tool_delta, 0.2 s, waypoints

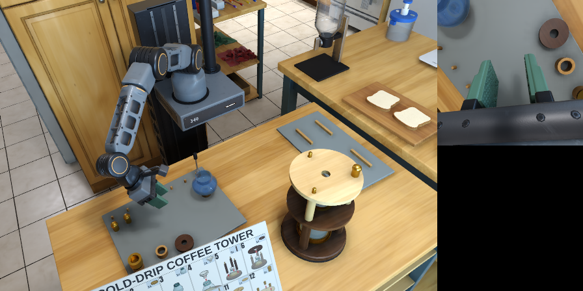R -230 829 653, 54 84 4, 11 -3 -99, 36. Base. Camera 1837, -5 69 72, 100 7 0

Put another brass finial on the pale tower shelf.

R446489494506494493500 B500500500
